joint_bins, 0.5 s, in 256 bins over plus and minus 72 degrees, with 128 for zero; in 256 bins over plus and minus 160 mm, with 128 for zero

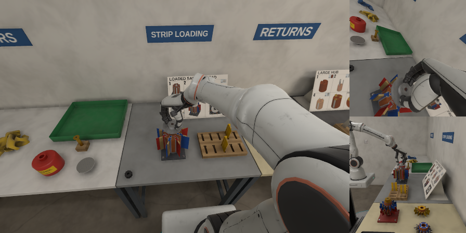R joints -4 -10 125 21 43 -66, 523 119 231, 1 -1 -100, 80 60 0, 39, tips 21 33 176, 34 93 178, 9 94 178, -15 61 79, -31 59 72. Torso joints 505. Base. Camera 23 149 756, 72 -6 -69, -9 -100 0

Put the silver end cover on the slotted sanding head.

128 130 131 133 123 125 46 128 128 128 128 128 128 127 127 127 128 128 128 128 128 128 128 128 128 128
